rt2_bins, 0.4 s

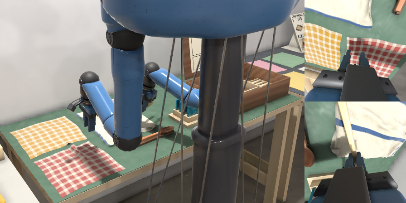R 485 -108 894, 32 3 -95, 87 38 31, 12. L 436 198 917, 17 0 -98, -98 1 -17, 30. Base. Camera -855 792 1678, 74 -53 -42, -59 -81 -1

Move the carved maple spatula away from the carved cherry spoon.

0 156 148 116 130 100 91 231 128 128 128 128 128 128 175 128 128 128
